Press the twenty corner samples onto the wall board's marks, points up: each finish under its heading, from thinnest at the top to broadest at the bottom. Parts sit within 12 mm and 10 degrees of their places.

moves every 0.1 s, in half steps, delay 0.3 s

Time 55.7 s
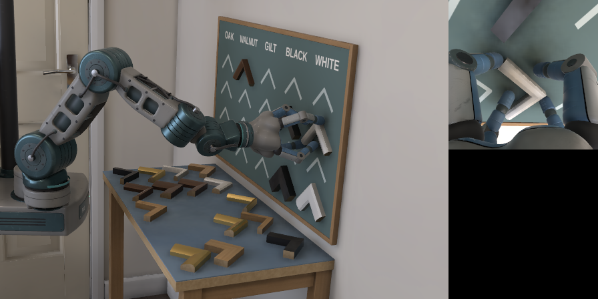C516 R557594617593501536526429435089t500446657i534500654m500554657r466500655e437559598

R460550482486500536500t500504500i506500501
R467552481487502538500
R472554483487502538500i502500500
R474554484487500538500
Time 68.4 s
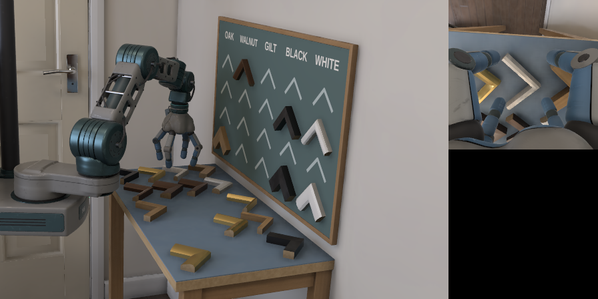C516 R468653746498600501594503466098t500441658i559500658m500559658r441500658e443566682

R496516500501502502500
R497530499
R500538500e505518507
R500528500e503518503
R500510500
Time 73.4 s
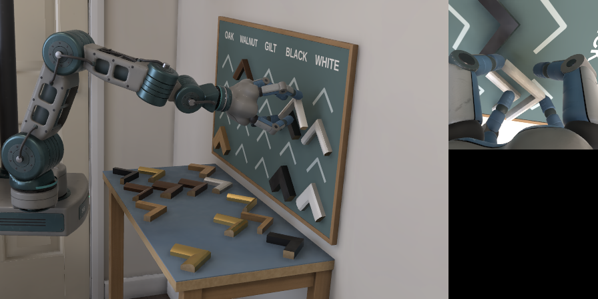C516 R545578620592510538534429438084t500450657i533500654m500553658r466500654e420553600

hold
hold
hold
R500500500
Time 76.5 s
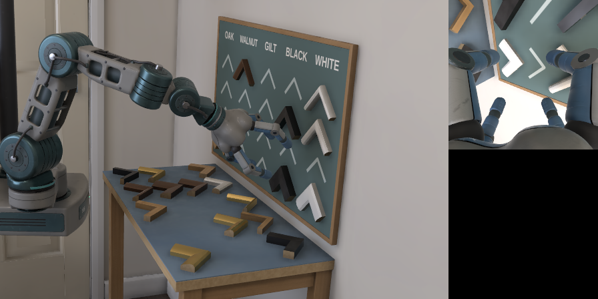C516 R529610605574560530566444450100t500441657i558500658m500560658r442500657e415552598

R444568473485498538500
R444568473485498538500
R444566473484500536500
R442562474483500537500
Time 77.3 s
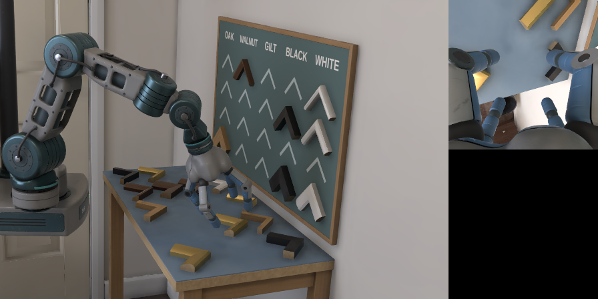C516 R506638594534593515588474459100t500441657i558500658m500559658r442500657e418552599

R453546480484498535500
R471530488490500523500
hold
hold
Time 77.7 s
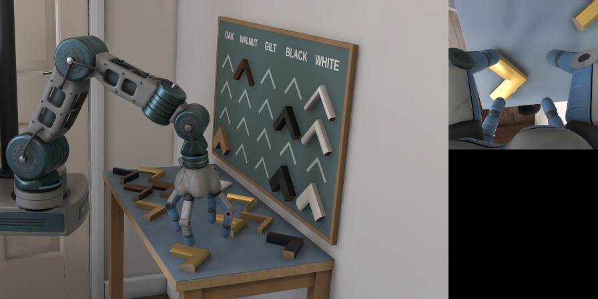C516 R493649588509599505592494461100t500441657i558500658m500559658r442500657e424554600

hold
hold
hold
R502514499498500501500e503508497
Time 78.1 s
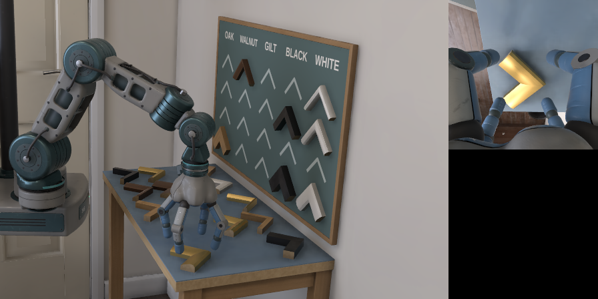C516 R489653586498600501592502461100t500441657i558500658m500559658r442500657e428555600

R502528499
R500534500
R500530500
R500518500
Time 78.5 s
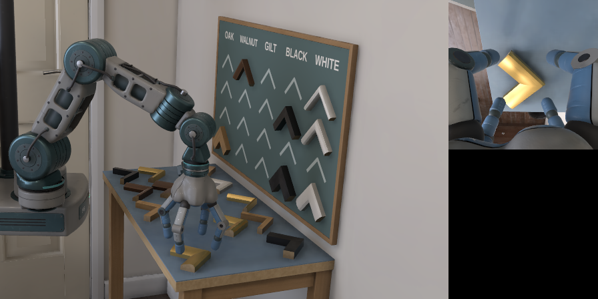C516 R489655586498600501592502462100t500441657i558500658m500559658r442500657e429556600

hold
hold
R500500500
hold
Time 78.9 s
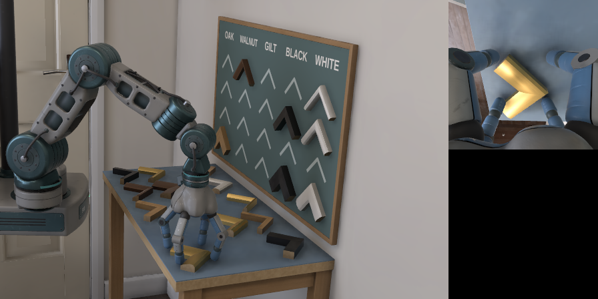C516 R489660586498600500592502462100t500441657i558500658m500559658r442500657e430557599

Rt500512500i488500500m500488500r512500500
R500500500500498500500
Rt500512500i488500500m500488500r512500500
Rt500501499i499500499m500497499r501500499
Rt500504499i496500499m500491499r504500499
Rt500508498i491500497m500484497r509500497
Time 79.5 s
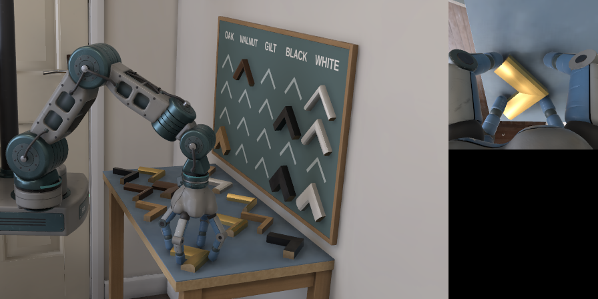C516 R489660586498600500592502462086t500448658i551500658m500554658r449500658e430557599

R501492502t500510499i489500498m500484497r511500498
R501478502t500513498i488500498m500481497r512500498
R508464514503500492500t500514498
R520454539510500477500t500513498i495500499m500480496
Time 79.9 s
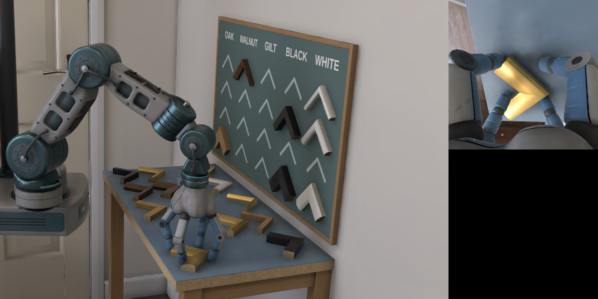C516 R489660586498600500593502462085t500448657i542500656m500553658r458500656e430558599

R528448564514502466500
R531448578516502464500
R532452586516500464500
R534458590516500464500
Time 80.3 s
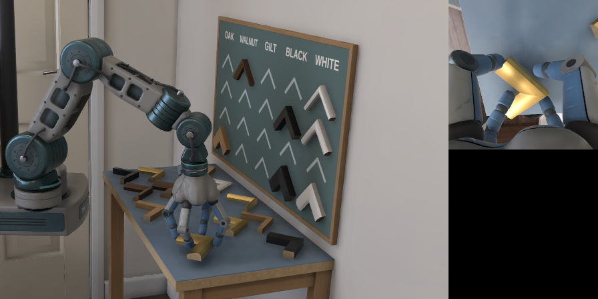C516 R492652592509600504592494462084t500450657i533500655m500553658r467500655e426555600

R533468592517500463500
R533480592517500463500
R531488593517500461500
R529492594515500462500
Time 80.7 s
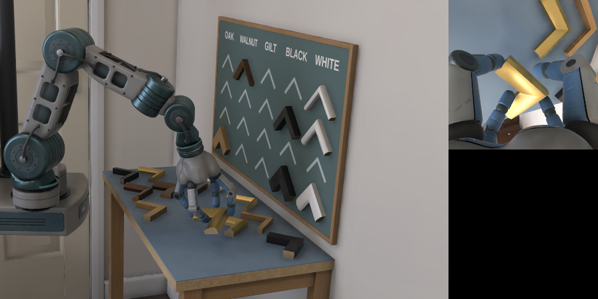C516 R501642612537592515587472459084t500450657i533500654m500553658r467500655e413549605

R527494595515500462500
R527496595515500462500e507508519
R527498593517500461500
R523498590517500461500
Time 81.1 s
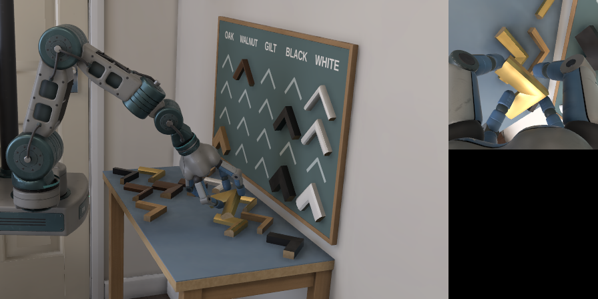C516 R507640629557579523578456456084t500450657i533500654m500553658r467500655e411549607

R523498590516500464500
R523496590516500464500
R521496589515500462500
R520498587515500462500
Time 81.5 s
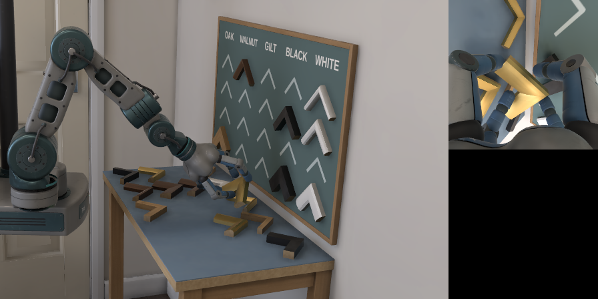C516 R514639651577555531562441449084t500449657i533500654m500553658r467500655e416551614

R520496587515500462500
R519494585514500460500
R518494581514500460500
R520496572517500461500
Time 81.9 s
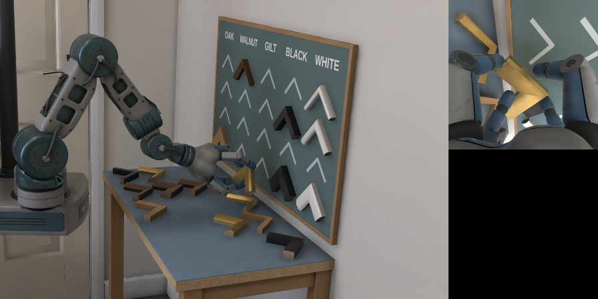C516 R519637668589529536546432442084t500449657i533500654m500553658r467500655e427558629

R516500552513500469500
R508502525
hold
hold
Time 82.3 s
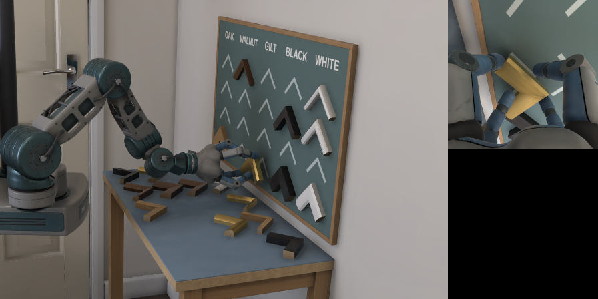C516 R523636682593505538530430436084t500449657i533500654m500553658r467500655e429572642

hold
R514502507501502497500
R527504513500504496500
R529504514
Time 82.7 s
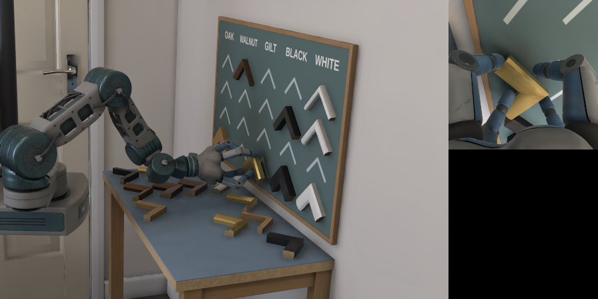C516 R524636684593500537527429435084t500449657i533500654m500553658r467500655e429578645

R521500509
R510498504
hold
hold
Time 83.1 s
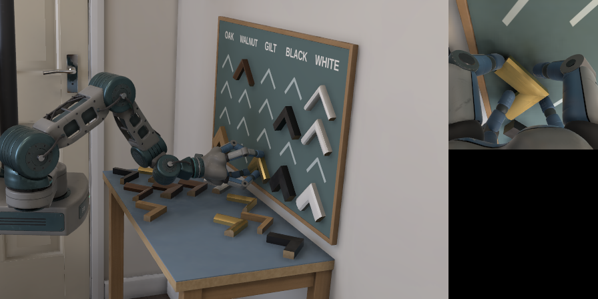C516 R528636686593499536524429434084t500449657i533500654m500553658r467500655e432581647

R504500500t500506499m500490499
R503500501500500500500t500499500m500499500
Rt500498500i502500500m500502500r498500500
R500500500t500496500i505500500m500504500r495500500
R482500492t500489500i518500502m500510500r482500502
R464498484499500503500t500488500i522500502m500511499r478500502
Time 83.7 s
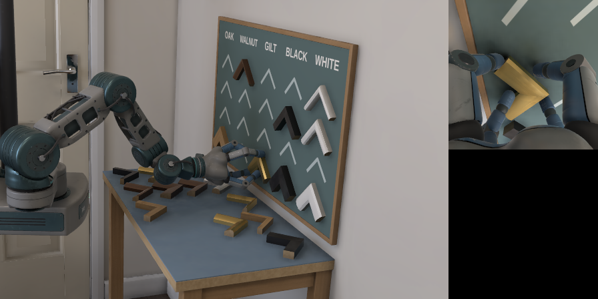C516 R529636686593499536524429434086t500449657i533500654m500553658r467500655e432581647

R451494481495500515500t500495500i519500502m500505500r481500502
R453494480490500528500t500502500i512500501m500497500
R453500480486500536500i506500501r494500501
R453504480485500538500
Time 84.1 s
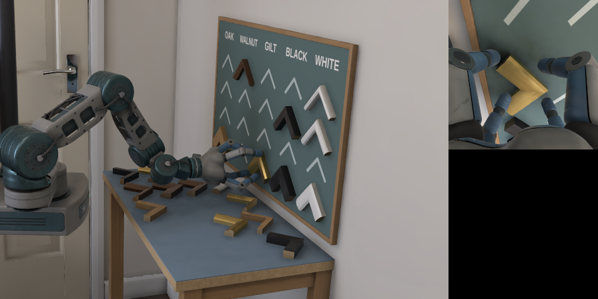C516 R525636685593500536525429435103t500439657i547500656m500562658r453500656e429580646

R451506481485500538500
R451508481485500538500
R449508480483500539500
R449508480483500539500
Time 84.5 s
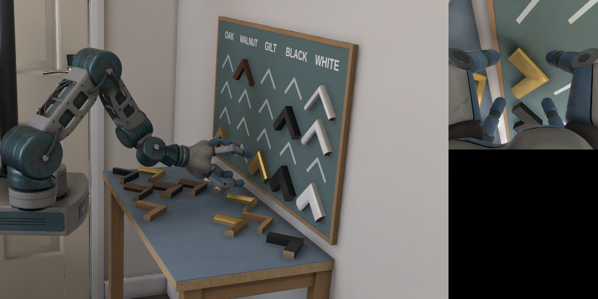C516 R514636680590526535543432441099t500441657i558500657m500559658r442500657e420560636

R446506479486500540500
R444506479486500540500e458478454
R442506478486500540500
R439506477485500538500
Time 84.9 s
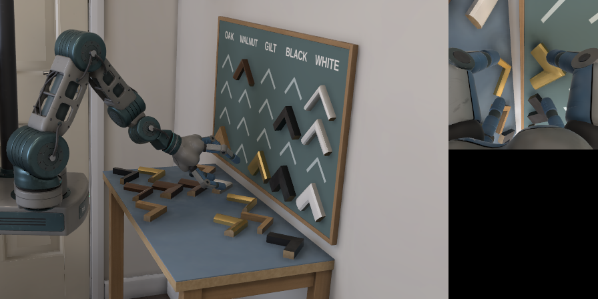C516 R504638676581549531558438447099t500441657i559500657m500559658r441500658e414552628

R441506476485500538500
R441508476483500539500
R439508477484500541500
R436508476486500540500
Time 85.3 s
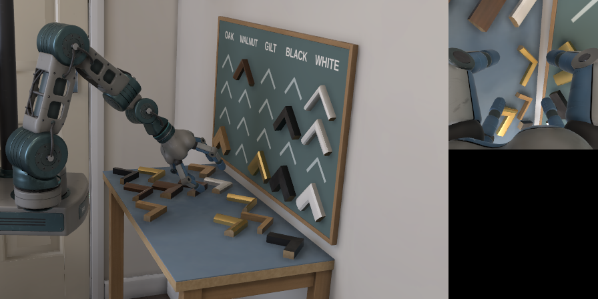C516 R490641671562574524574453453099t500441657i559500657m500559658r441500658e405548619

R436510474485500538500
R436514474485500538500
R439522477486500540500
R439530477486500540500
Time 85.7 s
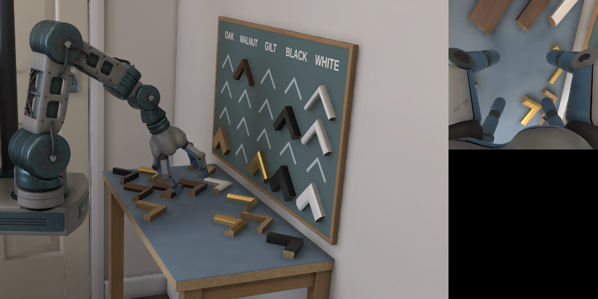C516 R479642666543589516584468456099t500441657i559500657m500559658r441500658e404547616

R441542476483500539500
R448546478484500536500
R469530487491500525500
R488510496
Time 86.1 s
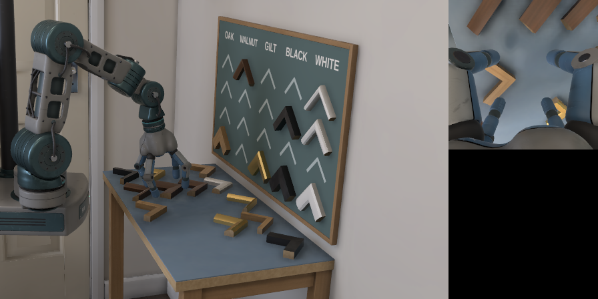C516 R464648660514599506590489459099t500441657i559500657m500559658r441500658e407547617

hold
R500500500
hold
R500508500
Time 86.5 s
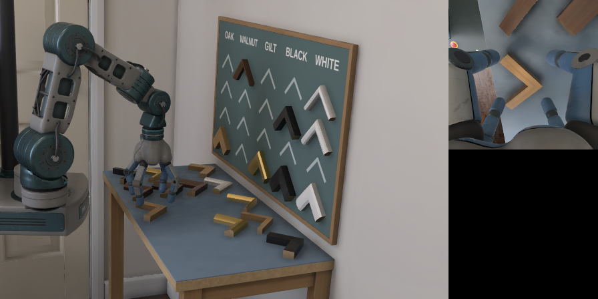C516 R457653658500600500591500459099t500441657i559500657m500559658r441500658e411548619

R500520500
R500530500
R499532498
R499526498
hold
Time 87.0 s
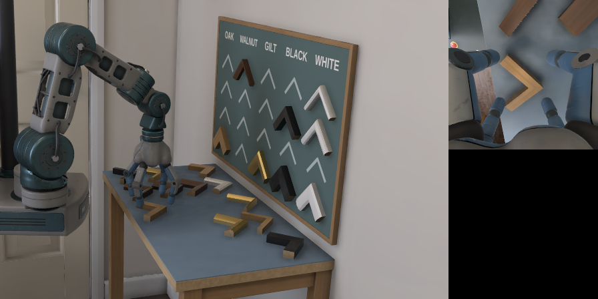C516 R457655658500600500591500459099t500441657i559500657m500559658r441500658e412549620

hold
hold
hold
R501500502501500502500t500506500i494500500m500494500r506500500
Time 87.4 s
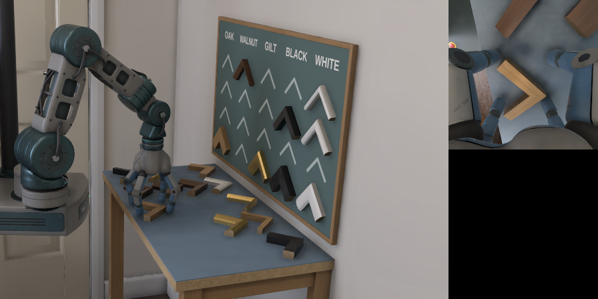C516 R457660658500600500591500459099t500441657i559500657m500559658r441500658e414549622

Rt500512500i488500500m500488500r512500500
Rt500512500i488500500m500488500r512500500
Rt500501500i498500500m500498500r502500500
Rt500503499i496500499m500492499r504500499
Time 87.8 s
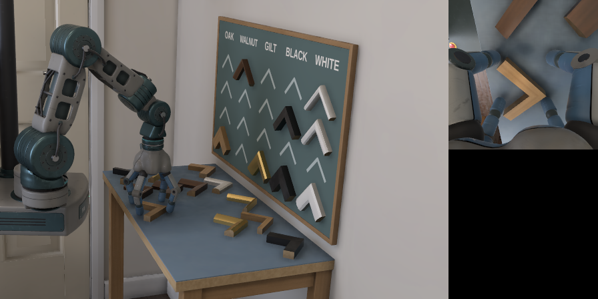C516 R457660658499600500591501459089t500446657i554500657m500554658r446500658e414550622

R500498500t500507498i491500498m500486497r509500498
R500486500t500510498i488500497m500483496r512500497
R501472504501500497500m500484497
R513460527505500485500t500514498i491500498m500481496r509500498
R527454552510500472500
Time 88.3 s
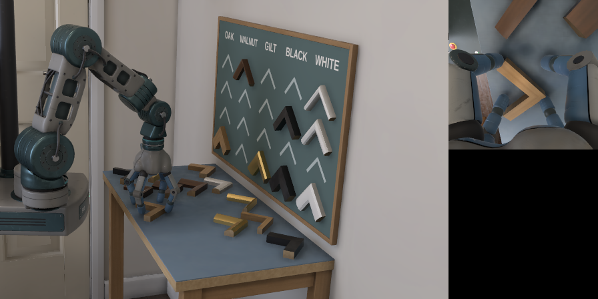C516 R457660658499600500591501459085t500448657i544500656m500552658r456500657e414549622

R535450572514500464500e471496497
R537450580514500464500e484498502
R535452587516500464500e500496506
R538454590515500462500e515494511
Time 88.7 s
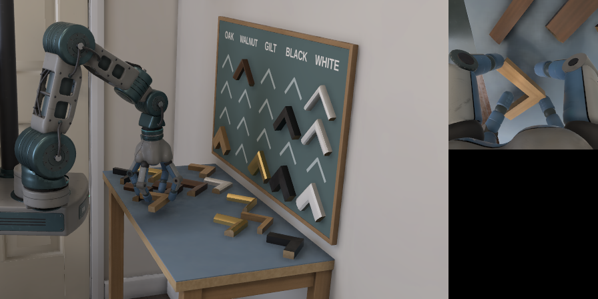C516 R462651665512599505591491459084t500449657i534500654m500552657r466500654e409548620

R536454589515500462500e525494520
R535454592515500462500e532496530
R535454592515500462500e534500540
R533452592515500462500e532502552
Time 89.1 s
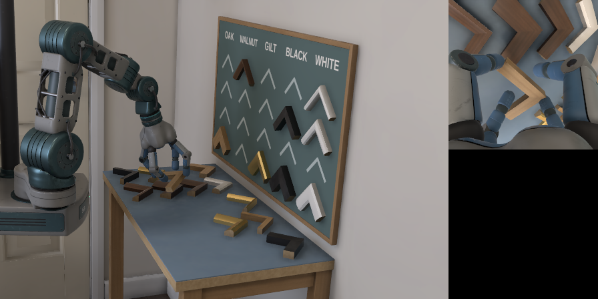C516 R470641683538591515586472457084t500449657i533500654m500552657r467500654e411547622

R533450592515500462500e525504563
R532450591514500460500e521506573
R530448589514500460500e517508579
R528446590514500460500
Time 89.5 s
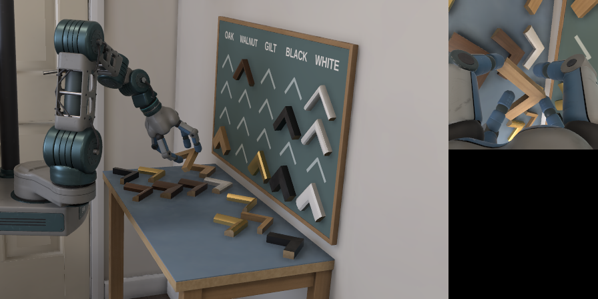C516 R478630703560576524576455453084t500449657i533500654m500552657r467500654e417547632

R527446588515500462500
R525444589515500462500
R524444587515500462500
R524444585514500460500
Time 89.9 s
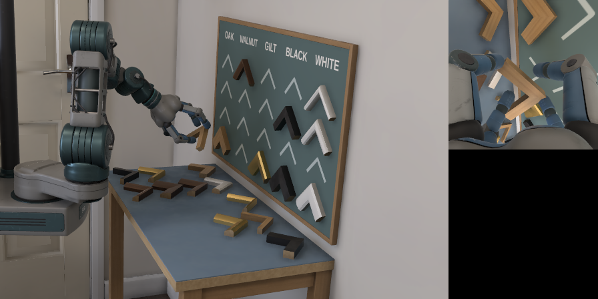C516 R485619722578555531562441448084t500449657i533500654m500552657r467500654e420549649

R523444579514500460500
R522444577514500460500
R522448571514500460500
R522454560513500462500
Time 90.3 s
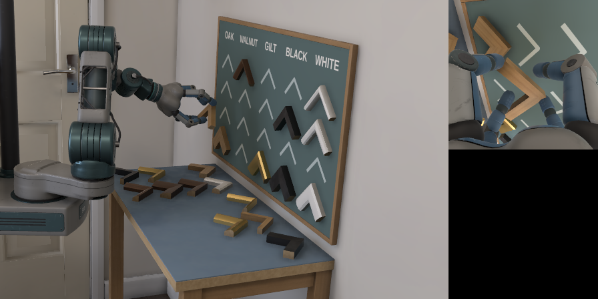C516 R489608738588532535547434442084t500449657i533500654m500552657r467500654e420553662

R516472535510500477500
R507490512504500490500
hold
hold
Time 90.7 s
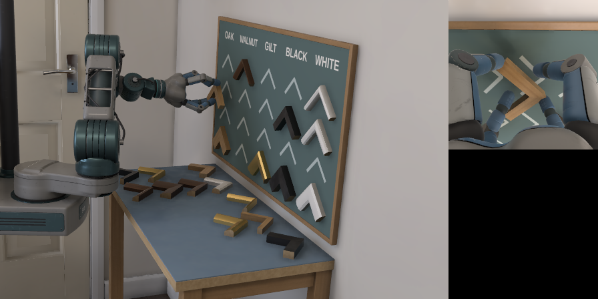C516 R494595754593502536527429435084t500449657i533500654m500552657r467500654e420562681

hold
R517500506
R531500513
R534502514
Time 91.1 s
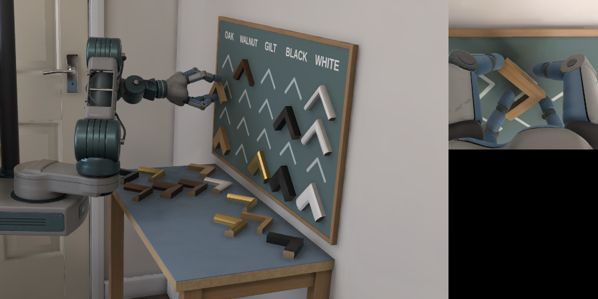C516 R495594754593500536525429434084t500449657i533500654m500552657r467500654e420562682

R523500508
R512498504
hold
hold
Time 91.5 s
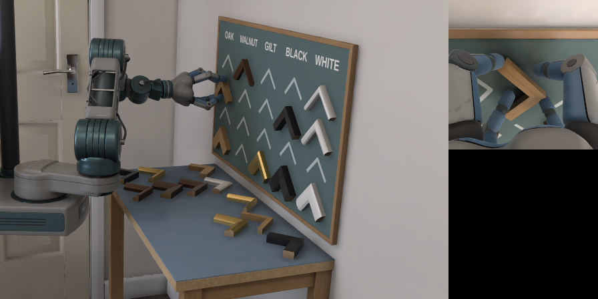C516 R500595756593500536525429434084t500449657i533500654m500553657r467500654e423563684

hold
Rt500506499m500490499
R504500500t500501500m500501500
Rt500498500i502500500m500502500r498500500
R501500497t500496500i505500500m500504500r495500500
R485498491t500489500i518500502m500509500r482500502
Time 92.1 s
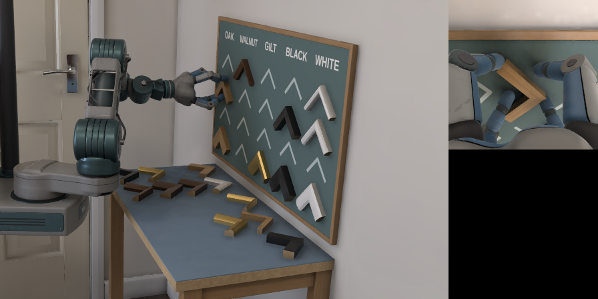C516 R500594757593500536525429434085t500449657i533500654m500553657r467500654e423563684

R465502484499500503500t500488500i521500503m500510500r479500503
R451518481493500514500t500494500i518500502m500504500r481500502
R452538483487500527500t500501500i511500501m500497500r489500501
R458550487484498535500i506500501m500496500r494500501
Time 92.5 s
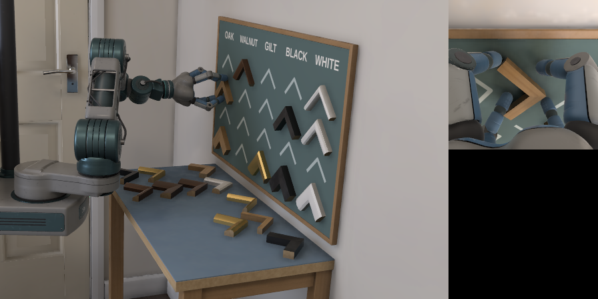C516 R497595755593500537526429434103t500440657i547500656m500562657r453500656e421562682

R462554487483498539500
R468554489483498539500
R468554491483498537500i501500500
R470554490483498537500
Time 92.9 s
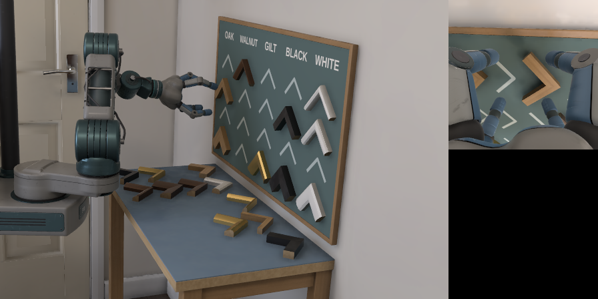C516 R488605752590524536542431442100t500440657i558500657m500560657r442500658e419557675

R468554489483498539500
R467554487485498538500
R467552487484498536500
R467550487483498537500
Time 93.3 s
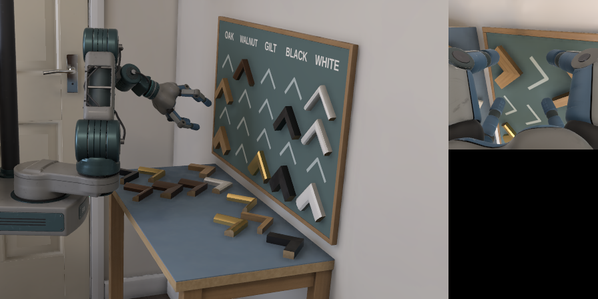C516 R481617750579551533561438451100t500440657i559500657m500560657r441500658e420554671

R465548488483498539500
R462548487485498538500
R462546485484498536500
R461544483483498537500e512508497
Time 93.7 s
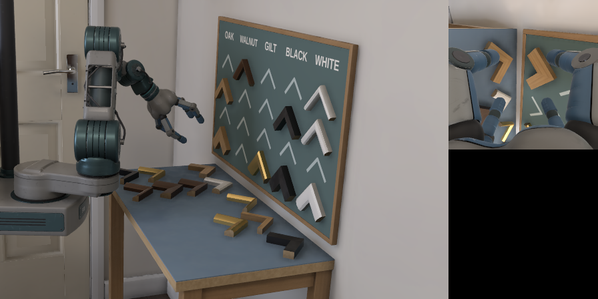C516 R473628747562574527576451458100t500440657i559500657m500560657r441500658e422553668

R459544484483498539500
R459542484485498538500
R460542486485498538500
R459540484485498538500
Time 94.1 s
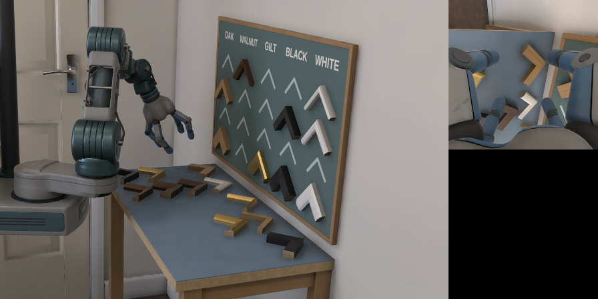C516 R465637744543588519586466463100t500440657i559500657m500560657r441500658e424554668

R461540483485498538500
R461544483484498536500
R464544484484498536500
R477530490490498523500
